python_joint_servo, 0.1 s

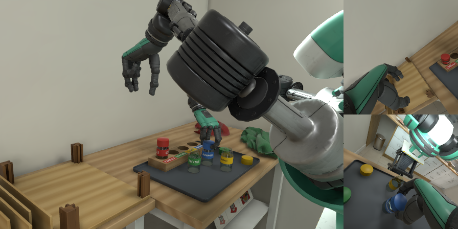R joints 106 28 -105 64 -49 107 54, 498 -152 90, 0 0 -100, -96 27 0, 35, tips 8 19 123, 24 69 124, 8 70 123, -10 42 56, -22 42 51. L joints 152 54 -113 102 98 -79 45, 511 217 339, 0 1 -100, -100 1 0, 52, tips 15 -13 125, 24 -80 125, 6 -80 125, -10 -41 66, -21 -39 59. Torso joints 227. Base. Camera 6 745 449, 59 -77 -24, -79 -62 5
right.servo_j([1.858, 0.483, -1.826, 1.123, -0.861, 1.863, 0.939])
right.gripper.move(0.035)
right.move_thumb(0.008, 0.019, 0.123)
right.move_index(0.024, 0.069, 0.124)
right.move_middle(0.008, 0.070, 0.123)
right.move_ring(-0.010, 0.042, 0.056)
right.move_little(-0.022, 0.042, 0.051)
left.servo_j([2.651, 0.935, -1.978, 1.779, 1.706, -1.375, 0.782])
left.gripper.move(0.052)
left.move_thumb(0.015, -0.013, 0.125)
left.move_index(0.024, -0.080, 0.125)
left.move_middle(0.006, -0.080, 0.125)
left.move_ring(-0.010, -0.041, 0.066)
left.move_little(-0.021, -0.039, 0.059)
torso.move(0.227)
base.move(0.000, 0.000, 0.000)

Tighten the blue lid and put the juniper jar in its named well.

right.servo_j([1.835, 0.613, -1.817, 1.222, -0.793, 1.645, 1.267])
right.gripper.move(0.021)
right.move_thumb(0.020, 0.064, 0.106)
right.move_index(0.021, 0.049, 0.118)
right.move_middle(0.006, 0.050, 0.116)
right.move_little(-0.021, 0.042, 0.051)
left.servo_j([2.646, 0.925, -1.978, 1.766, 1.708, -1.373, 0.778])
left.move_little(-0.020, -0.038, 0.059)
torso.move(0.226)
